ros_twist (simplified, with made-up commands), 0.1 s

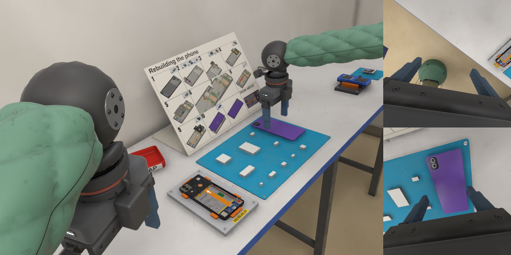R 679 -810 48, 0 0 -100, -38 -92 0, 87. L 729 -108 243, 0 0 -100, 0 -100 0, 110. Camera 516 69 569, 41 -75 -51, -91 -40 -13

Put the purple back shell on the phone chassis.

right_twist: {linear: {x: -0.003, y: -0.001, z: -0.044}, angular: {x: 0.00, y: 0.00, z: 0.00}}
right_gripper: {position: 0.087}
left_twist: {linear: {x: 0.000, y: 0.001, z: 0.000}, angular: {x: 0.00, y: 0.00, z: 0.00}}
left_gripper: {position: 0.110}
